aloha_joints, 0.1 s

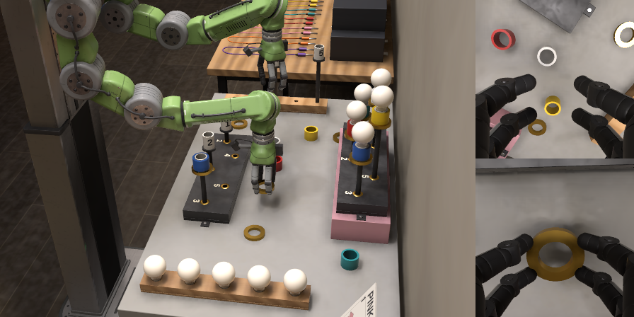R joints -14 -3 45 51 143 113 66, 508 -96 65, 1 0 -100, 0 100 0, 41, tips 19 -28 147, 18 29 146, -18 28 146, -18 -27 146. L joints 1 -17 78 53 62 -150 1, 489 203 228, -1 -1 -100, -50 87 0, 35, tips 18 25 146, 18 -26 147, -18 -26 146, -18 26 147. Torso joints 800. Base. Camera 737 -1520 1121, -17 81 -56, 98 18 -4
[0.017, -0.303, 1.356, 0.922, 1.085, -2.618, 0.017, 0.28, 0.018, 0.025, 0.146, 0.018, -0.026, 0.147, -0.018, -0.026, 0.146, -0.018, 0.026, 0.147, -0.236, -0.059, 0.792, 0.889, 2.493, 1.973, 1.160, 0.32, 0.019, -0.028, 0.147, 0.018, 0.029, 0.146, -0.018, 0.028, 0.146, -0.018, -0.027, 0.146, 0.800, 0.000, 0.000, 0.000]

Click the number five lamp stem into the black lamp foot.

[0.090, -0.127, 1.314, 0.784, 1.058, -2.591, -0.081, 0.28, 0.018, 0.026, 0.146, 0.018, -0.026, 0.147, -0.018, -0.025, 0.146, -0.018, 0.026, 0.147, -0.287, -0.197, 0.897, 1.050, 2.378, 2.179, 1.095, 0.21, 0.018, -0.016, 0.144, 0.018, 0.013, 0.142, -0.018, 0.012, 0.142, -0.018, -0.014, 0.143, 0.805, 0.000, 0.000, 0.000]
